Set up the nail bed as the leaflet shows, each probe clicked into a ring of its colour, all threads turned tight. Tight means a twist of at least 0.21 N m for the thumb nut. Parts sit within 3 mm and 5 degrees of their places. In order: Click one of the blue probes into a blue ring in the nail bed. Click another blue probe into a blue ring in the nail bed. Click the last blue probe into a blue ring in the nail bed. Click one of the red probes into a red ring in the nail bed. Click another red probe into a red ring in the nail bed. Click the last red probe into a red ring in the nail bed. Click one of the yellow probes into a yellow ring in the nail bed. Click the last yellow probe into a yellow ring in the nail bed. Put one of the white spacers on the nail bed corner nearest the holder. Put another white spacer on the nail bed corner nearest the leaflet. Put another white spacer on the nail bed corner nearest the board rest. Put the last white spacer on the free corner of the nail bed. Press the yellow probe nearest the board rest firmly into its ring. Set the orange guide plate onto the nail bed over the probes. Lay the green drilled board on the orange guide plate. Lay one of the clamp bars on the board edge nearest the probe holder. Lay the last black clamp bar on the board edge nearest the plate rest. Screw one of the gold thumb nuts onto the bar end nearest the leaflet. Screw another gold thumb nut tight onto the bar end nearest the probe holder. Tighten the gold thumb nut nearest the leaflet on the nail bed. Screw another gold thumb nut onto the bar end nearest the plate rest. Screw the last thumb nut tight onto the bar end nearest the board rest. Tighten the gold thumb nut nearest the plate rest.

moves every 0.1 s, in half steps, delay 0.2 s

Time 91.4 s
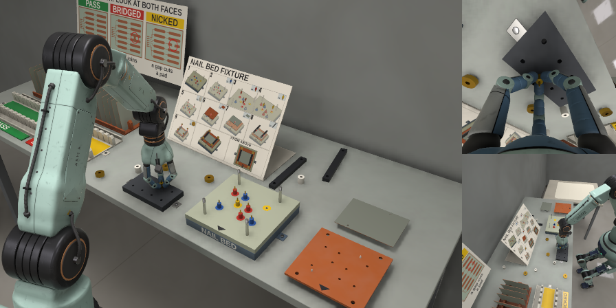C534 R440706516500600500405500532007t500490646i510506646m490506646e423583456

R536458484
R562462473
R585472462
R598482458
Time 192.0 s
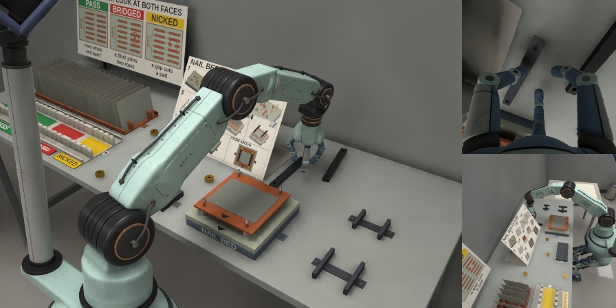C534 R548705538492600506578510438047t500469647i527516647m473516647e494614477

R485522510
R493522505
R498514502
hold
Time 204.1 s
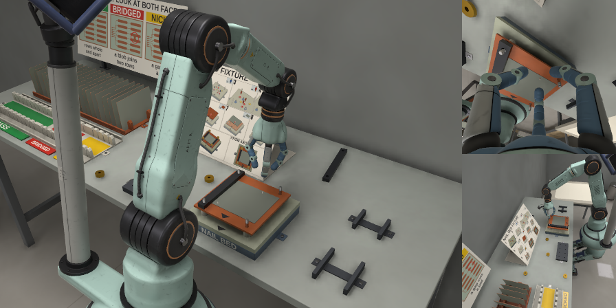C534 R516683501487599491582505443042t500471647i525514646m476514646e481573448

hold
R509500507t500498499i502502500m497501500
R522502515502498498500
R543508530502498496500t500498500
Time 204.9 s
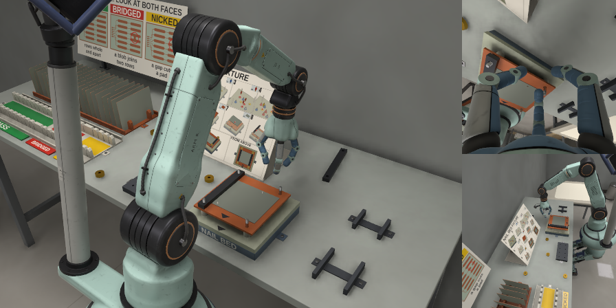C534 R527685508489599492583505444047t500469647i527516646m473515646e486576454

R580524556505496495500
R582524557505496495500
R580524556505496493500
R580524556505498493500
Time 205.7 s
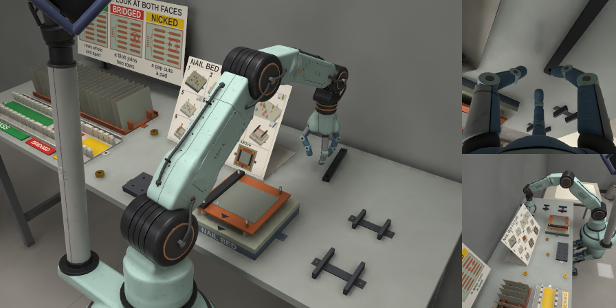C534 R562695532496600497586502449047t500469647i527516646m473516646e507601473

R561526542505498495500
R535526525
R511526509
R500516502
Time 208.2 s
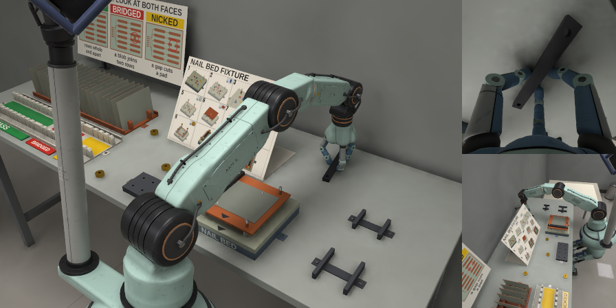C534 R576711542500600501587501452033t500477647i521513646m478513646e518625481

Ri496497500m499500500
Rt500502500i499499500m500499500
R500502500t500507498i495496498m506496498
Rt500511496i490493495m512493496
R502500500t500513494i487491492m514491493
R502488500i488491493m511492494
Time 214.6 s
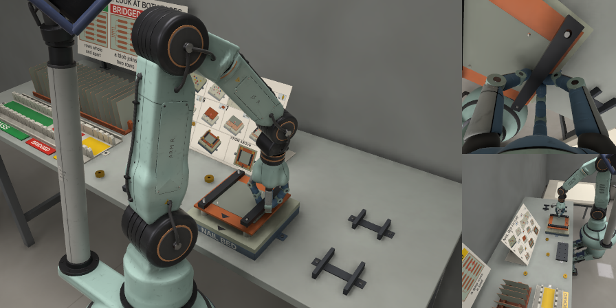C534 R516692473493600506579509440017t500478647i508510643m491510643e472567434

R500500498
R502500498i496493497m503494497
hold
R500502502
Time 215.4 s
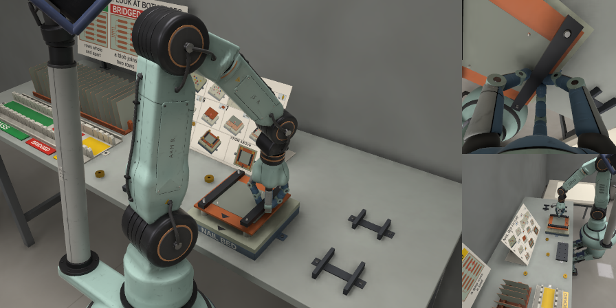C534 R516692473493600505579509440017t500477647i508510643m491510643e472567434

R498502498
R500502498
R502500498
R502500500
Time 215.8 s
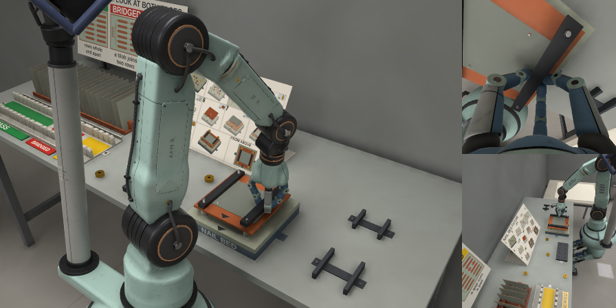C534 R516692473493600505579509440017t500478647i508510643m491510643e472567434

R500504500
R500506502
R500506502
R500504500
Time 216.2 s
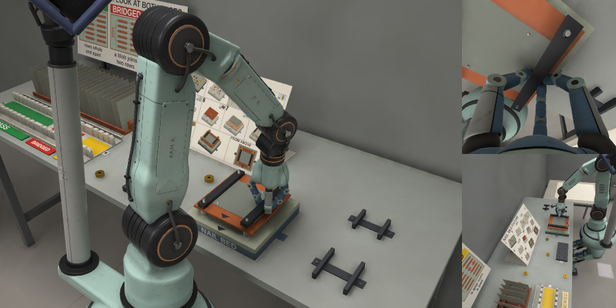C534 R516693473493600505579509440017t500477647i508510643m491510643e472567434

hold
hold
hold
Rt500507498i498496499m501497499
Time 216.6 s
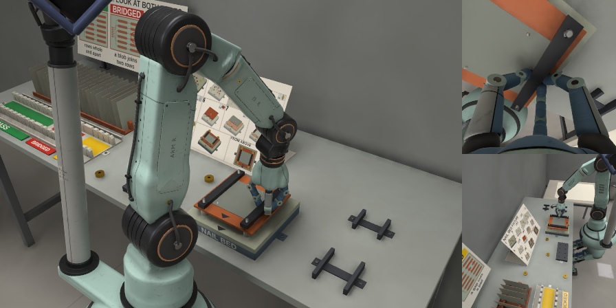C534 R516694473493600505579509440017t500477647i508510643m491510643e473567435

Rt500500501i499500500m501500500
Rt500498500i502501500m498501500
Rt500496499i504502500m496502500
Rt500493498i511504501m490504501
Ri514504503m488503503
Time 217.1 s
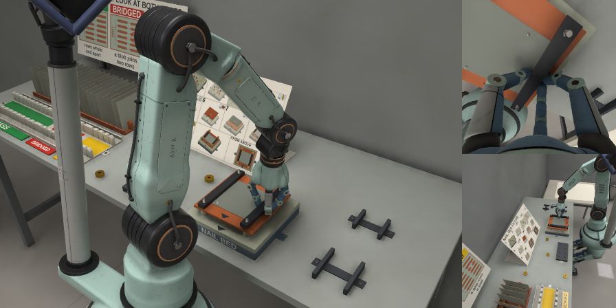C534 R516694473493600505579509440020t500475648i508511643m491511643e473567435

Rt500497499i512502502m489502503
Rt500501500i508501502m492501502
R500498500i504500501m495500501
Rm497500501
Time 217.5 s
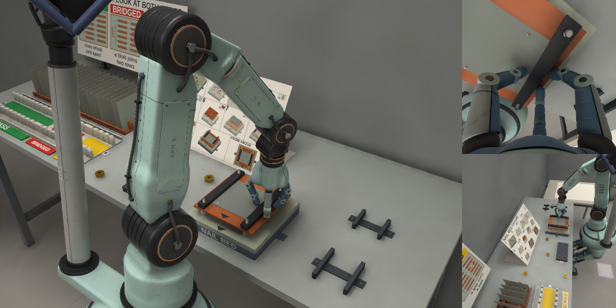C534 R516694473493600505579509440039t500470646i522515646m479514645e473567435

R500490500i502500501
R500474500
R500458500i501500500
R500446500
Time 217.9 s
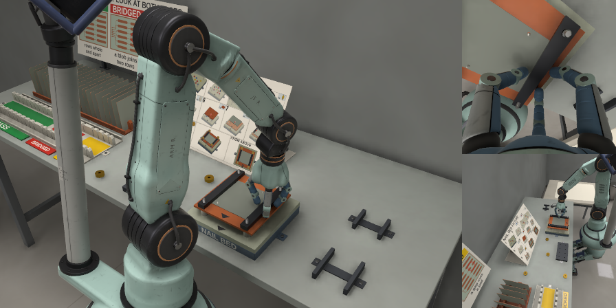C534 R516692473493600505579509440041t500471646i525515647m475514646e472567434

R500450500
R500464500
R500480500
R500492500
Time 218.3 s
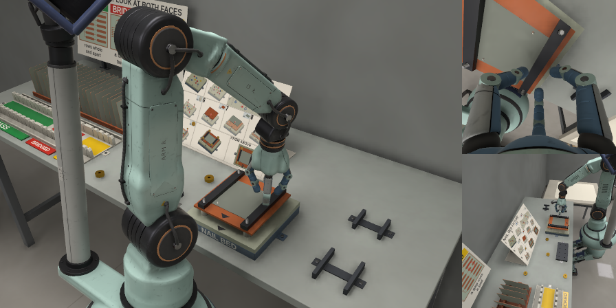C534 R516681473493600506579509440042t500471646i525515646m475514646e466565429

R500498500
hold
hold
B499502500
B498506500
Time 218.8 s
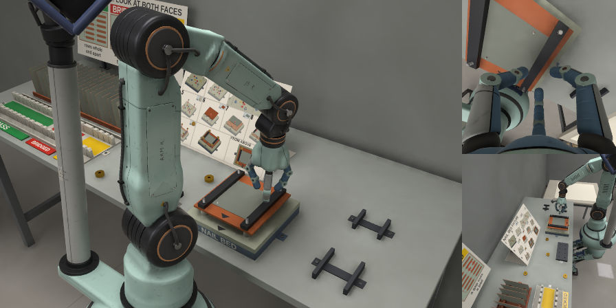C534 R516680473493600505579509440042t500471646i525515646m475514646e464565428

B496511500
B494517500
B492522500
B491527500
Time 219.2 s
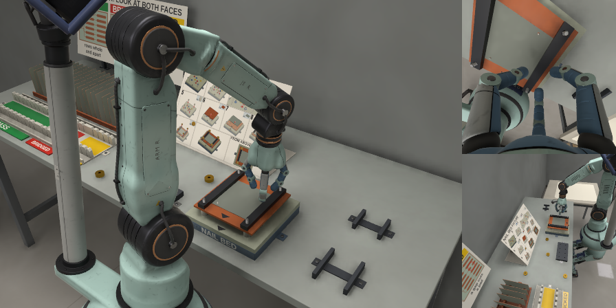C534 R513680474493600505579509440042t500471646i525515646m475514646e462565429

B490531501
B489533501
B488535500
B488536500
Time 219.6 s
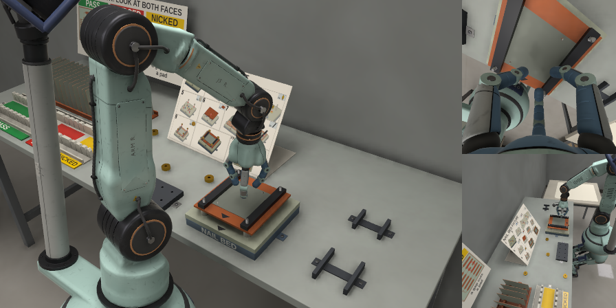C534 R500680478493600505580509440042t500471646i525515646m475514646e451565432

B488535501
B488534501
B489531500
B490528500
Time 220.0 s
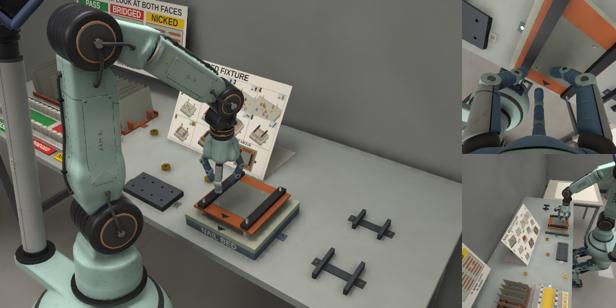C534 R485680483493600505580509440042t500471646i525515646m475514646e435565437

B492524500
B494519500
B496513500
B497508500
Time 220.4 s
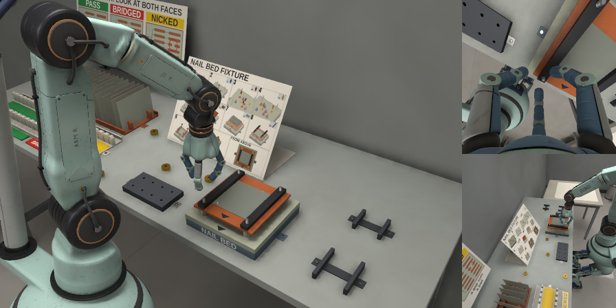C534 R473680487493600505580509440042t500471646i525515646m475514646e422565441

hold
hold
hold
hold
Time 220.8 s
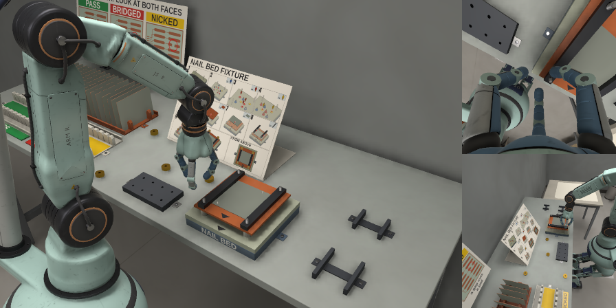C534 R470680488493600505580509440042t500471646i525515646m475514646e418565443

hold
R501500506500488500500
R502504516500472500500
R504512533498448498500
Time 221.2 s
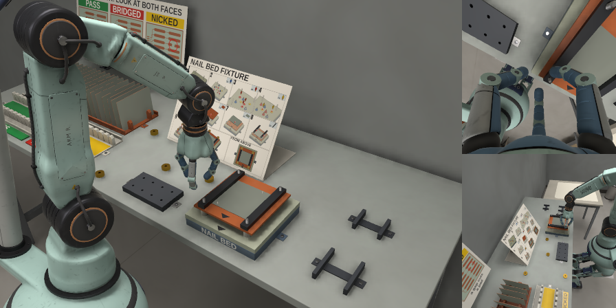C534 R470680488493600505580509441042t500471646i525515646m475514646e419565442

R506518549499428496500
R507524559500416496500
R506528563500408498500
R506530565500408496500
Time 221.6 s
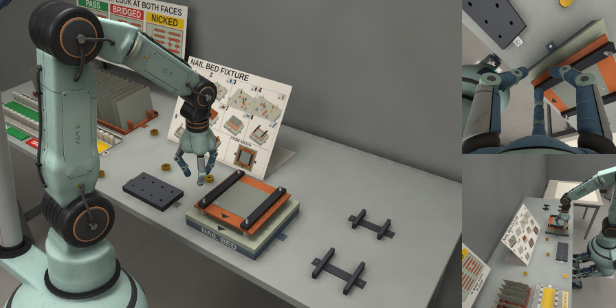C534 R471683496493600501598507481042t500471646i525515646m475514646e424566447

R508530565502406496500
R508530565502406496500
R506530565502408496500
R506530565504406499500
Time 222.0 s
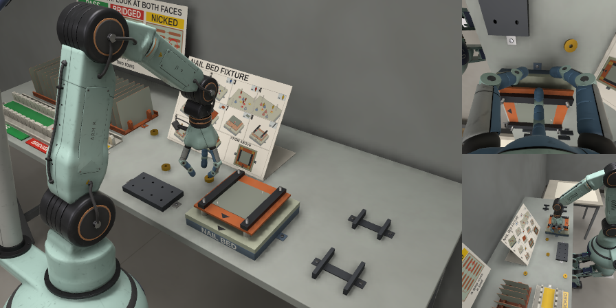C534 R473689510496600498587504549042t500471646i525515646m475514646e432570458

R506530563504406499500
R507530557504414499500
R506530547504424499500
R502528529504452500500
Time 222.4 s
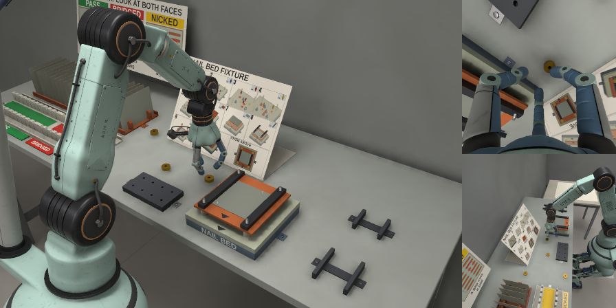C534 R474696524499600498535502593042t500471646i525515646m475514646e438576468

R499526508502482500500
R500516500
hold
hold
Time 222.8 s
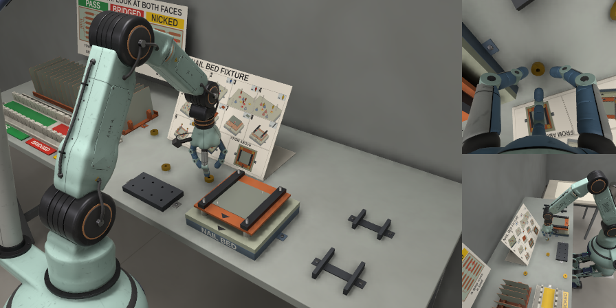C534 R475702529500600500507500600042t500471646i525515646m475514646e441580474

hold
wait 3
R500510498500496500500
R500520498500490500500
R500528498500488500500
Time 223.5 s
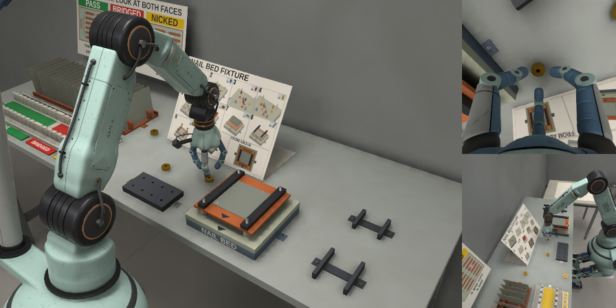C534 R475702529500600500507500600042t500471646i525515646m475514646e441580475

R500534498500488500500
R500530498500492500500
R500522500
R500510500
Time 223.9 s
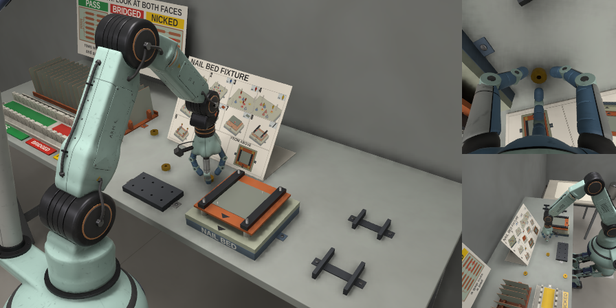C534 R475709528500600500499500600042t500471646i525515646m475514646e443582477

hold
R500500500
hold
Rt500505500i496498500m504498500
hold
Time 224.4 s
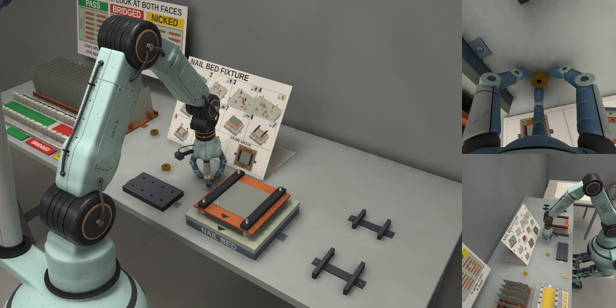C534 R475711528500600500498500600042t500471646i525515646m475514646e444583479

Rt500505500i496498500m504498500
Rt500505500i496498500m504498500
Rt500505500i496498500m504498500
Rt500505500i496498500m504498500
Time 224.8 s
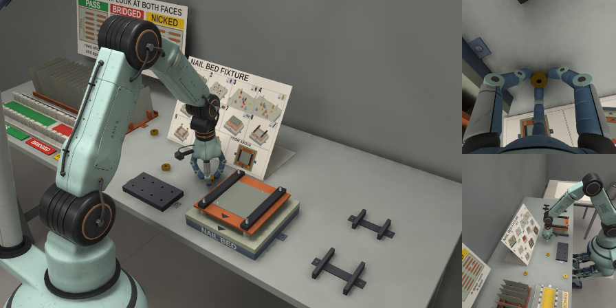C534 R475711528500600500498500600033t500476646i521513646m479512646e444583479

Rt500505500i496497500m504497500
Rt500499500i496497500m499500500
Rt500508496i491494495m510494495
Rt500515492i482489489m519489489
R500500500t500517492i482490489m520489489
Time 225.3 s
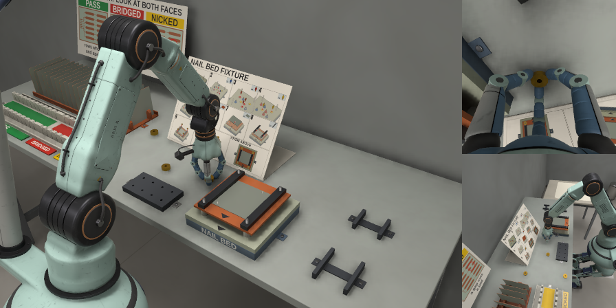C534 R475711528500600500498500600026t500480647i518511647m481511647e444583479

R500490500500496500500t500515493i483490490
R500476500500488500500
R500458500500462500500
R502444500500434500500
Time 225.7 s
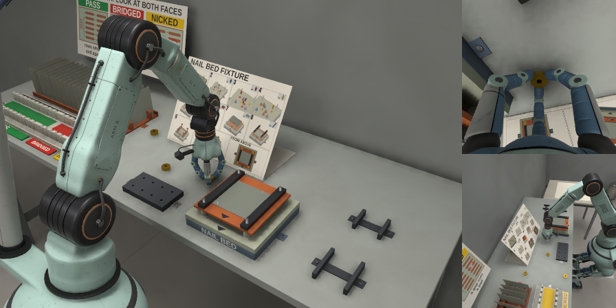C534 R475710528500600500497500600023t500481646i517510646m482510646e444583478

R509440493500418500500t500517492i481488488m521488488
R518444486500412500500t500519490i478487486m523487486
R527454479500410500500t500521489i476486484m525485484
R538462472498410500500
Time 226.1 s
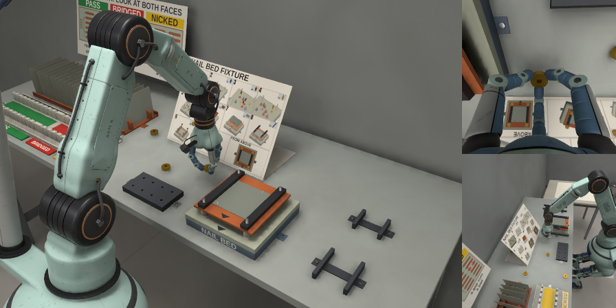C534 R475699527500600500456500590023t500481646i517510646m482510646e440579473

R545468465498408500500i476485484
R549470462500408500500m525486484
R551474460498410500500
R553476460498410500500
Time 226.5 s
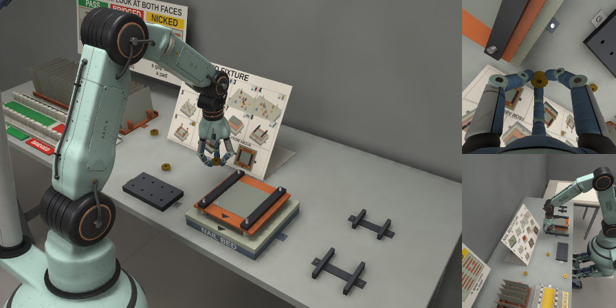C534 R483690522500600500409500542022t500482646i517510646m482509646e440576467

R549480464500416500500
R544484467500422500500
R529496477498446498500
R513506490498470498500
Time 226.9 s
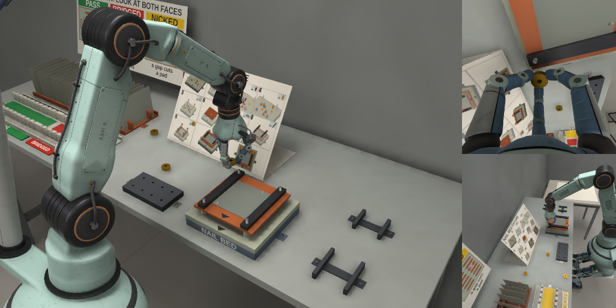C534 R494685513499600500403500477022t500482646i517510646m483510646e441575463

R502506498500488500500
R500502500500496500500
hold
R500500500
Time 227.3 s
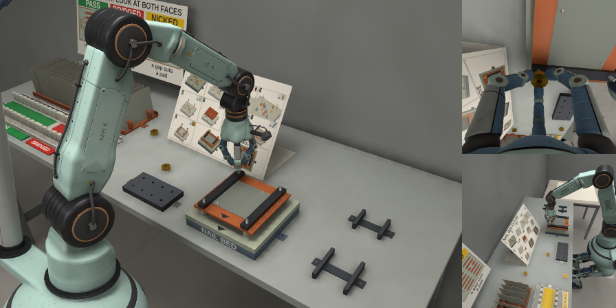C534 R498685510500600500412500452022t500482646i517510646m483510646e442575463

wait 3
R502504500t500519491i477486485m524488486
R502510502
R502516502t500517491i479486486m523489487
R500516502m522489487
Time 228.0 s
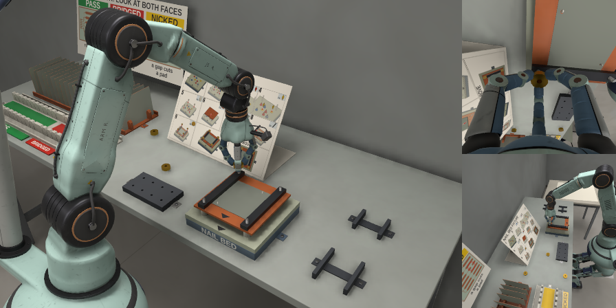C534 R498686510500600500412500452022t500482646i517510646m483510646e443575463

R500514500t500517491i479487487m521489488
R500512500t500512495i485491492m514492493
R500506500502504500500t500511495
R500502500500516500500i485491492
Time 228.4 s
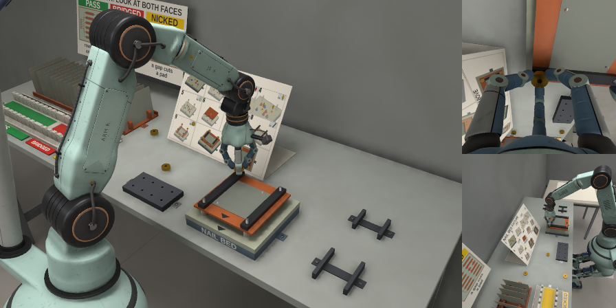C534 R498689510500600500412500452023t500482646i518510646m483511646e444576464

R500502500500554500500t500513494i482490490m516490491
R500502498500592500500t500512494i483491491m514490492
R500502498500610500500t500513493i481490489m516489491
R500502498500612500500t500515493i479489488m518488490
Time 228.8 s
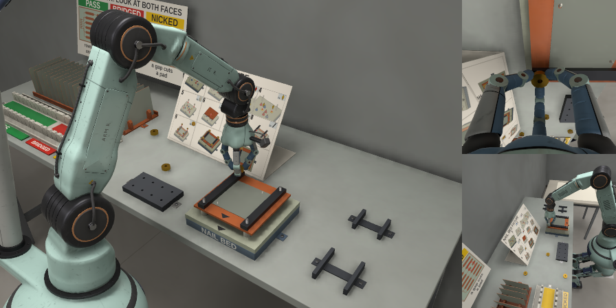C534 R498690511500600500405500468023t500482646i518509646m484511646e444576465

R500502500500612500500t500516492i478489487m519488489
R500502500500610500500
R500502500500612500500
R500502500500612500500
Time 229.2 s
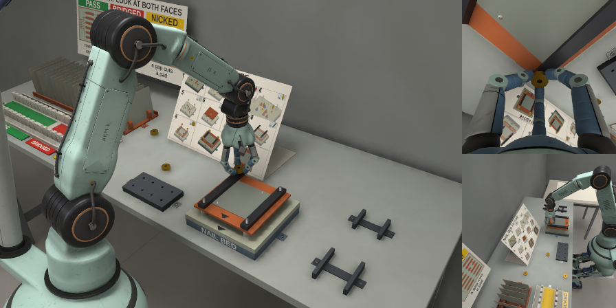C534 R498690510500600500413500549023t500482646i518509646m483510646e444576465

R500502500500612500500
R500502500500610500500
R500502500500612500500
R500502500500612500500
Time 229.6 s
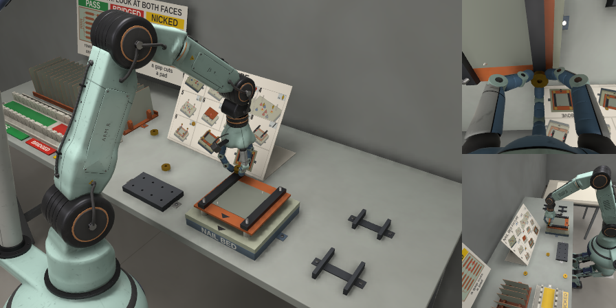C534 R498690510500600500477500597023t500482646i518509646m484510646e444576465

R500502500500612500500
R500502500500610500500
R500502502500612498500
R500502502500612498500
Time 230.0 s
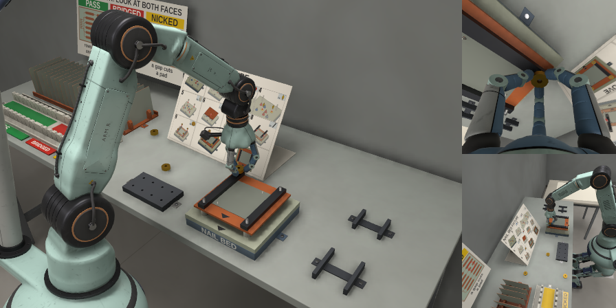C534 R498690510499600500557501582023t500482646i518509646m483510646e445576465

R500502502500612500500
R500502502500612500500
R500502500500612500500
R502502500500612498500
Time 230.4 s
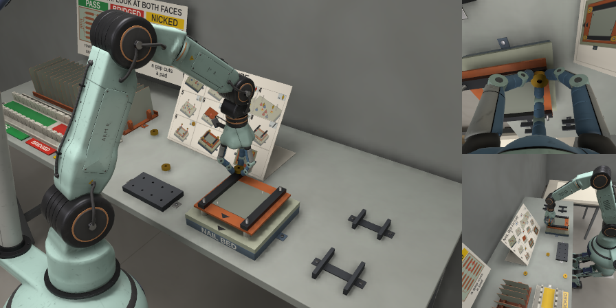C534 R498690510499600500599501512023t500482646i517510646m483510646e444576465

R502502502500614498500
R502502502500612500500
R502502500500610500500
R502502500500614498500
